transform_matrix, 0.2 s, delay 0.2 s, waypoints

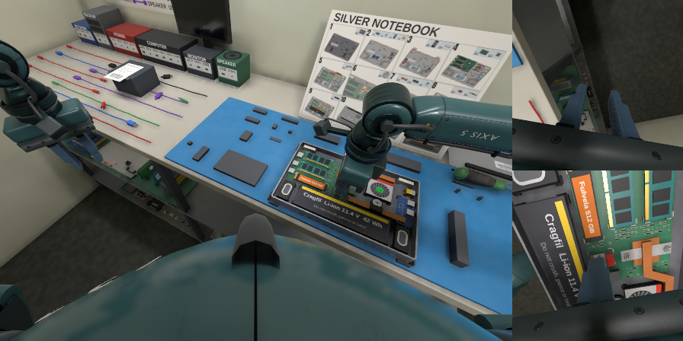R 364 -193 46, 0 -1 -100, 90 -44 0, 0. L 405 366 100, -1 -1 -100, -57 82 0, 30. Base. Head 0 52. Camera 105 0 438, 62 0 -78, 0 -100 0
right matrix: 0.443 0.897 0.001 0.364 0.897 -0.443 -0.006 -0.193 -0.005 0.004 -1.000 0.046; gripper: 0.000
left matrix: -0.824 -0.566 -0.005 0.405 -0.566 0.824 -0.008 0.366 0.009 -0.004 -1.000 0.100; gripper: 0.030
base: 0.000 0.000 0.000
head: -0.002 0.899

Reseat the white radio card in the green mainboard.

right matrix: 0.443 0.896 0.002 0.364 0.896 -0.443 -0.006 -0.191 -0.004 0.004 -1.000 0.038
left matrix: -0.824 -0.566 -0.005 0.404 -0.566 0.824 -0.008 0.367 0.008 -0.004 -1.000 0.101
head: -0.011 0.890
